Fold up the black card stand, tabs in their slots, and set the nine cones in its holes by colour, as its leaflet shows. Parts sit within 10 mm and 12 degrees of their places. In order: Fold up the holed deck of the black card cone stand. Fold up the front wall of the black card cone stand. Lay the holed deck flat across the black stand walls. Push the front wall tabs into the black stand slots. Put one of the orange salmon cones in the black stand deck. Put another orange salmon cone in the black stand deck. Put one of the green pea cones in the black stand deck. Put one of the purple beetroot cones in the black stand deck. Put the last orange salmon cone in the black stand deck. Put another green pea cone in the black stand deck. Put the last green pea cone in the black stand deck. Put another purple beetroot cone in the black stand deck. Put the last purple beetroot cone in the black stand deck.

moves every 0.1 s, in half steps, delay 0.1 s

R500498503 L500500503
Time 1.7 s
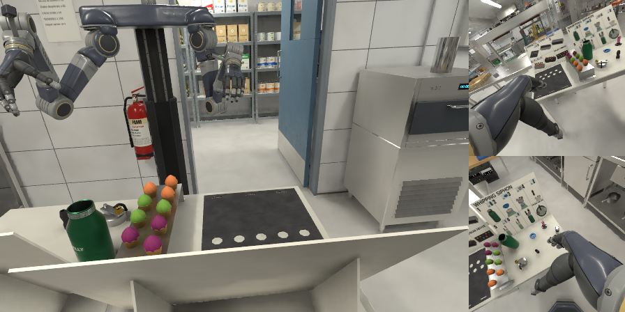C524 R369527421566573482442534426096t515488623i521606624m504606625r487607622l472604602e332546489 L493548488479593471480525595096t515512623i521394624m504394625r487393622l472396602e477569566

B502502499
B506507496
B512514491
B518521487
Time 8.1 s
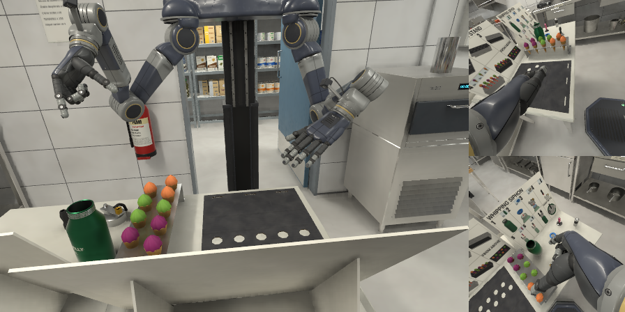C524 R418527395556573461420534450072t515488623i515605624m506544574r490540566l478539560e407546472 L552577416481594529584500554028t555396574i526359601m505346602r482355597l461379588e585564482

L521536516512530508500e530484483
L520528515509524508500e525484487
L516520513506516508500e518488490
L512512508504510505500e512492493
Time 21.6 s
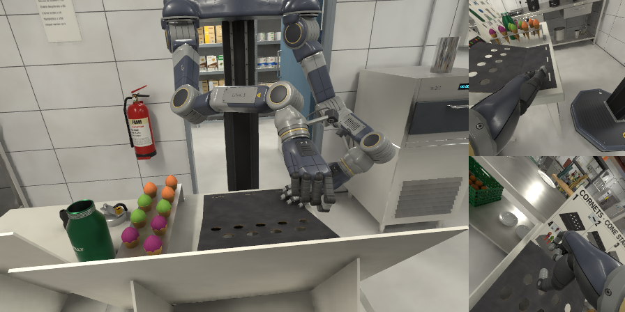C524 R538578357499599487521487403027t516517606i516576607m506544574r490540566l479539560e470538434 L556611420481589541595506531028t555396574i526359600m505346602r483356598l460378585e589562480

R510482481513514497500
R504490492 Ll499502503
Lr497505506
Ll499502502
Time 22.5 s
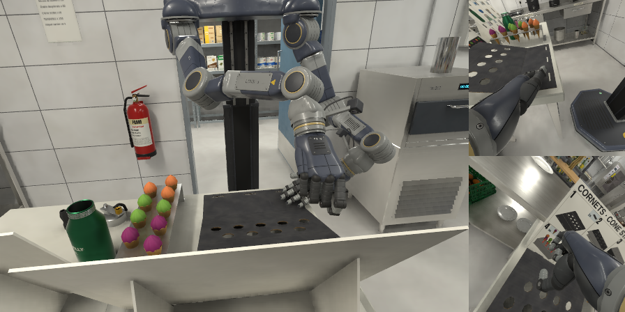C524 R541574351500600500508500400029t516517607i516577607m506544574r490540566l479539560e480529431 L556611420481589541595506531028t555396574i526359600m505346602r482356598l460377586e589562480

Rt503487515i501518517m499511532r499501525l501498514 Lr497505505l499501501
Rt498478515i503523514m498539547r496526550l499510538
Rt497478509i504516507m498559538r496552551l494542546 Lr498506506
R498498501t499484502i502506501m499551518r498563529l492564528 Lr498505506
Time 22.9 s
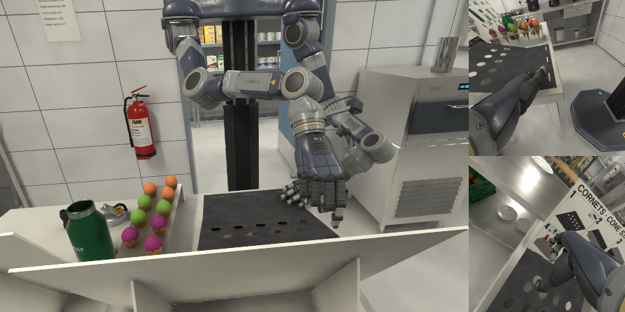C524 R541574351500600500508500400069t517499623i518600625m505565617r488550606l479540588e480529431 L556611420481589541595506531028t555396574i526359600m505346602r482355597l460377585e589562480

Rt500493499i502504499m500524502 Ll500502502
Ri502503499m500509499r501517498l499526494
Rt499499500r501507498l500509496
R497514500506500500500t499501500i501500500m500501500r500501499 Lr498505505
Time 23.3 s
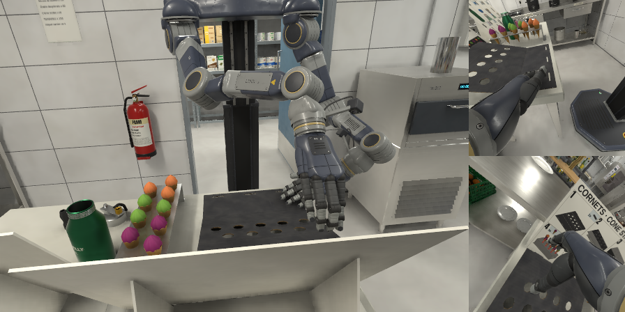C524 R541574351500600500508500400096t516488623i521604625m504604625r487603622l472600604e480529430 L556611420481589541595506531028t555396574i526359600m505346602r482355598l460377585e589562480

R499542496514500501500l500502499
R500562497517500501500t500505501i500498500m500498500r500497500l500499501
R498572501514500501500t500512503i500494501m500495500
R496560508510500499500t500505501i500502499m500499500r500498500l500498501
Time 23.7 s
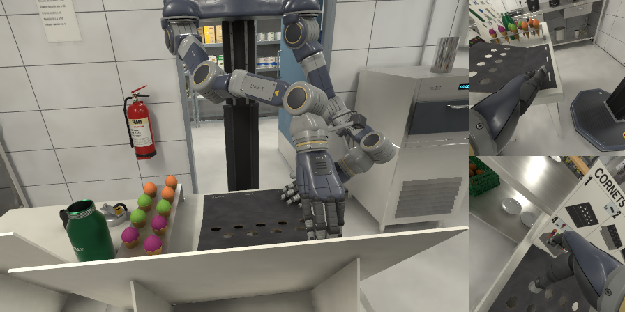C524 R541584351499600510508510401096t515491623i521600626m504604625r487603621l472602603e486525431 L556611420481589541595506531028t555396574i526359600m505346602r483355597l460377585e589562480

R496536514506502500500t500509503i500501500m500498501
R497504518t500496499i500508498m500499500r500496500l500497502
R497474524500500500500t500502501i500501500m500497500r500495500l500497502 Ll499502502
R493454529t500507501i500495501m500496500
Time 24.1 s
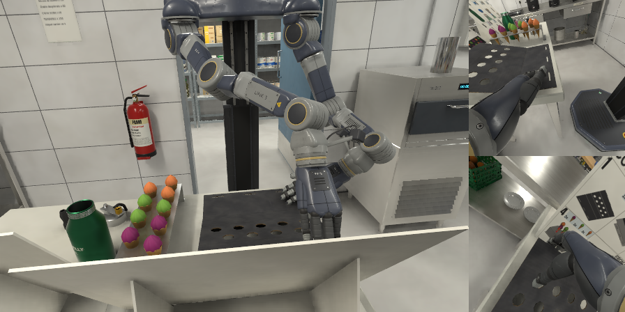C524 R541590353499599514507514401090t515497625i521603625m504601625r487600621l472600605e490523432 L556611420481589541595506531028t555396574i526359600m505346602r483355597l460377585e589562480

R494440536499500498500t500518503i500489503m500495501r500497501e450528493 Lr497506505
R493434545497500500500t500514501i500491502m500496500r500497501
R494434555497500500500t500488498i500499500m500503500r500503500l500503499
R493438563497500500500i500500499 Lr496506506
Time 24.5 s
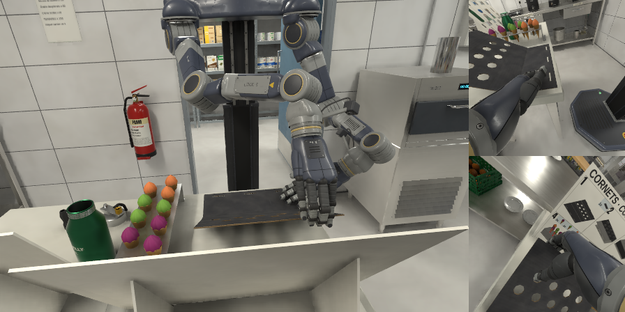C524 R541576361500599510507510401071t515512628i521600626m504596626r487597622l472598606e478531431 L556611420481589541595506530028t555396574i526359600m505346602r483356598l461378586e589562480

R494446570496498501500i500501499 Ll498501501
R493452576494498502500i501500498 Ll497501501
R491462583493500501500 Lr495506506
R492472587490500501500
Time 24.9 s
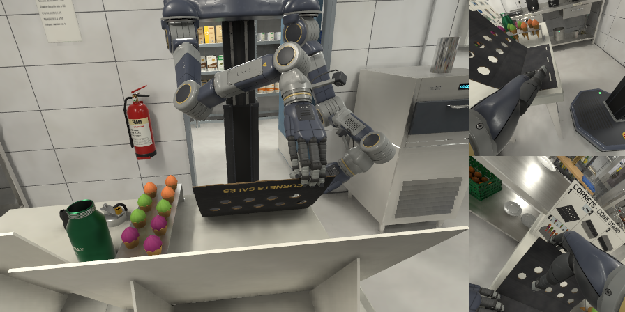C524 R540564373500600505508505400093t515494625i521603625m504600626r487601622l472599605e471537433 L556611420481589541595506530028t555396574i526359600m505346602r484356598l461378586e589562480

R492480590484500500500e480532522
R492492593482500500500i500497501e478534526 Lr495505506
R490504594484500500500i500495502 Lr495505505l497500500
R492514596484498500500i499494502 Lr495504504
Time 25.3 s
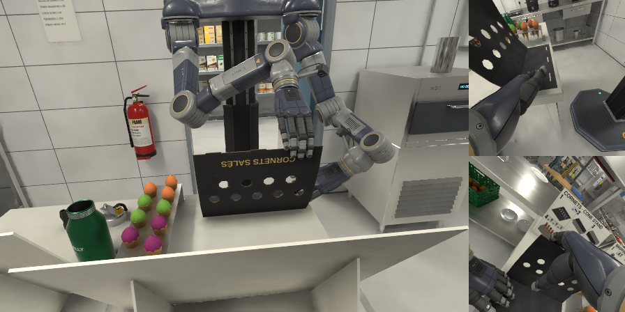C524 R538559395501599490507490401094t515493625i522603623m504600626r487601622l472600604e466545439 L556611420481589541595506530028t555396574i526359600m505346602r483356599l460378586e589562480

R494518592484500500500 Lr495504504
R492522590489500499500i499498501 Ll498500500
R494532589i500499501e493530535 Lr495504504
R493536582503500500500i500501501e496524532 Lr495504504
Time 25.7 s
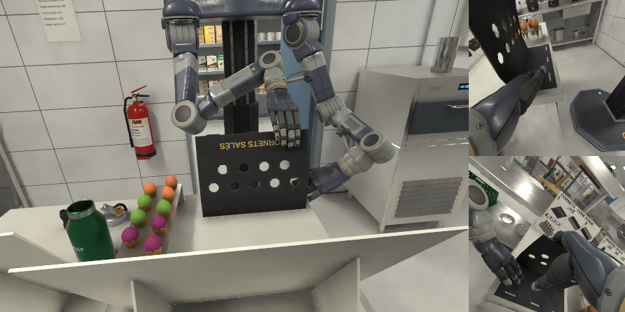C524 R537563414502598479507479402091t515493625i521598625m504600626r487601622l472600604e464554448 L556611420481589541595506530028t555396574i526359600m505346602r482355598l460377585e589562480

R492546572511500501500i500502500e496524535
R495554559520500502500i500501500
R497552539525500502500 Ll497501500
R497548524529500504500m500499500 Lr499505506
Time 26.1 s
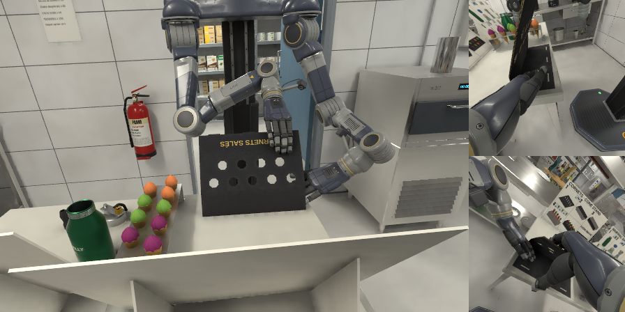C524 R536573429501599489507489401093t515493625i521601625m504601626r487601622l472599605e463559455 L556611420481589541595506530028t555396574i526359600m505346602r479354596l460377585e589562480

R497542515531500503500
R498536510530500501500 Lr501507508l497501500
R498524504525500502500 Ll497502501
R498512501523500502500i500499500m500499500 Lr502508508
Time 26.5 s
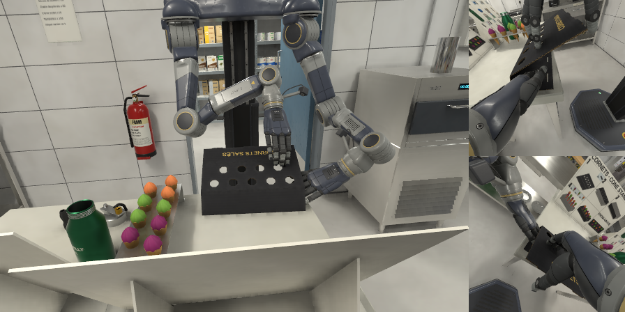C524 R535582433500599511507511401092t515493625i521601625m504601625r487601622l472599605e462561458 L556611420481589541595506531028t555396574i526358600m505346602r479353595l460376584e589562480

R497506500520500502500 Lr503508509
R497504500514500501500 Ll497502502
R497500500508500501500i500501500 Lr503508509
R498500501 Lr503509509l497503502
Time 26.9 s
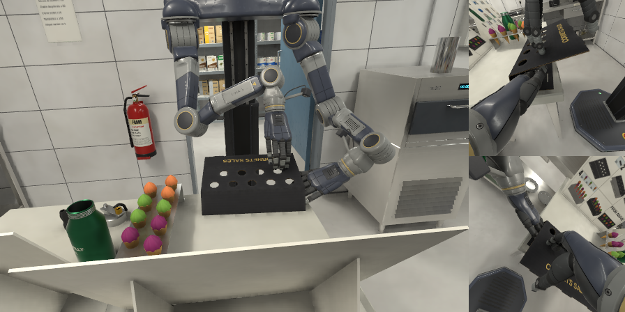C524 R535583433498597523507523403092t515493625i521600625m504601625r487601622l472599605e463560457 L556611420481589541595506531028t555396574i526358600m505346602r481353595l460377584e589562480

Rm499498500 Li500499499r503509509
hold
Lr501508509l497501501
R500500500t500502500i500498500r500497500l500499500 Li500499498r501509509
R504500499502508499500t500508502i500496501m500497501 Lr501508509
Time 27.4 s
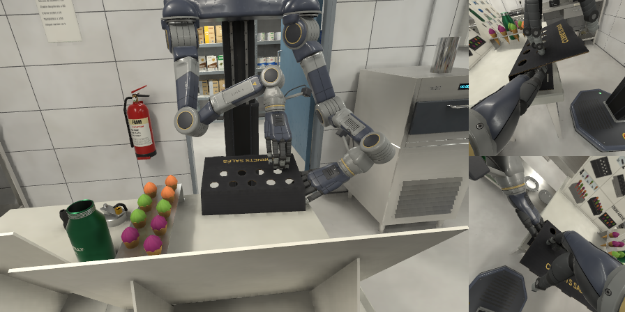C524 R535583433498597524507524403093t515493625i521601625m504601625r487601622l472599605e464560457 L556611420481589541595506531029t555396574i526358599m505346602r483355597l460378585e589562480

R509500498503514500500t500517503i500491502m501494501r500495500l500498501 Ll497503502
R507502496t500526502i500487502m501492501r500497500 Li500500499r500508508l497502502
R502502496503502500500t501523500i500488501m501492500r500496500l499500500
R498502494504500499500t501517499i500491501m500494500 Li500499499l496503502
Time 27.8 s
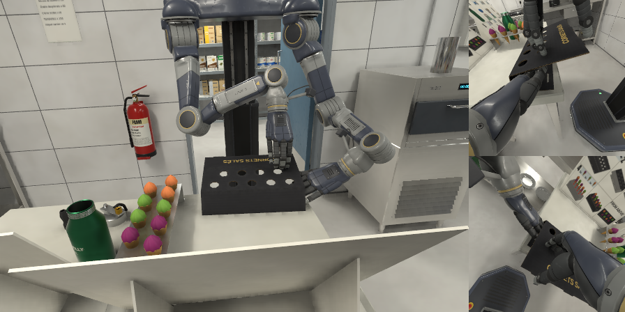C524 R537583432499597525501525403077t515504627i521594627m504598625r487597621l473596607e466559456 L556611420481589541595506531028t555396574i526359601m505346602r483355598l461378585e589562480

R498502494t500507498i500494500m500496500r500496500l500497501 Li501496495l496502501
R499502496t501512495i500488498m500491499r500497500
R499502496t499485498i500499497m500494500r500491500l500494501 Ll496502502
R499502496t499478499i500507497m500500499r500496500l499500500
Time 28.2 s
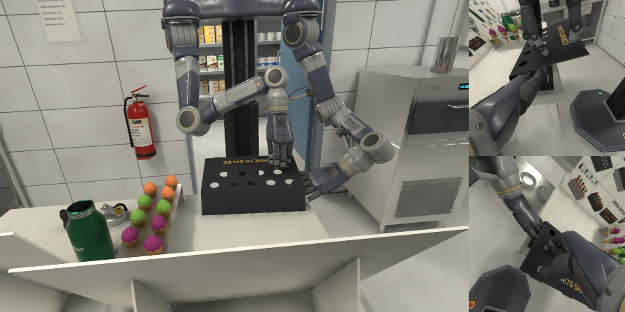C524 R537583431500596527501527404043t516527625i521582627m504588625r488592621l473591609e466559455 L556611420481589541595506531028t555396574i526359601m505346602r483355598l460378585e589562480

R499502496t499486500i500503498m500495500r500490500l499494500 Ll497502502
R499502496t500492500i500504500m500502501r500499500l499503499 Lr500507507l497501501
R499502496t500501500i500499500m500499501r500498500l499501499
R499502496t500499500i500500501l500501499
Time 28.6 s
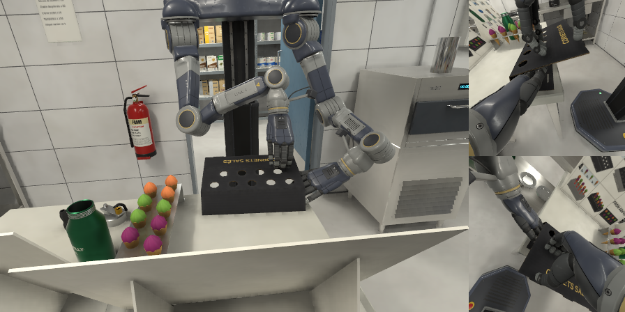C524 R537584430500596527501527404057t515511624i521584624m504582625r488584622l473585610e466559455 L556611420481589541595506531028t555396574i526360601m505346602r483356598l460378586e589562480

Rt500501500r500497500l500496500 Ll497501500
R497500497t500508500i500496501m500498500
R499502496t501516499i500492500m500496500 Lr500506507
R498504501492500499500t501523497i500488499m500494499
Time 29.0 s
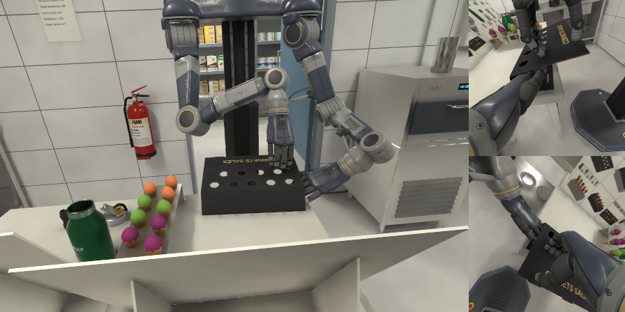C524 R537584429500596527501527404056t515512624i521583625m504582625r488582621l473584609e466558455 L556611420481589541595506531028t555396574i526360601m505346602r483355598l460377585e589562480

R498506507482500500500t500496500i500499500m500501500e489506509 Ll497501501
R498508507474500501500t499488501i500504500m500502500
R498508507472500500500i500507500
R499510508472500500500t499493500 Lr499508507
